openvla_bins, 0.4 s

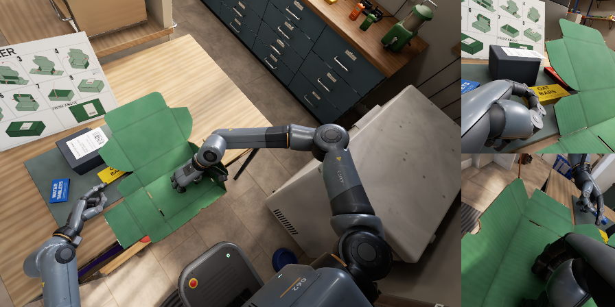R -156 120 835, -8 41 91, -90 37 -24, 36, tips 16 19 123, 26 72 124, 6 71 123, -15 75 121. L -414 169 747, 52 -6 85, 47 86 -23, 0, tips 35 -77 94, 30 -110 121, 6 -40 64, -13 -38 59. Base. Camera 1645, 20 -40 -89

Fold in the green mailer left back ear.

129 128 128 128 128 128 119 128 128 128 129 130 129 128 131 129 128 128 128 127 127 129 128 128 128 0 128 128 128 128 128 128 128 128 128 128 128 128 128 128 128
